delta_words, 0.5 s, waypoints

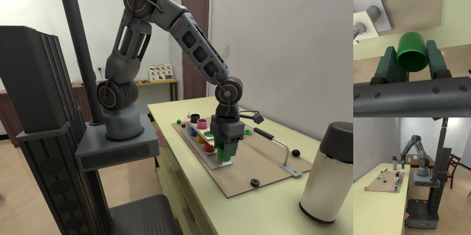R 144 287 435, 0 100 0, 31 0 -95, 45. Base. Camera 1181, -1 37 93, 100 4 0

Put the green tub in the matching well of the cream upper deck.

R left 24 up 34 away 111 tipleft 1 close 2
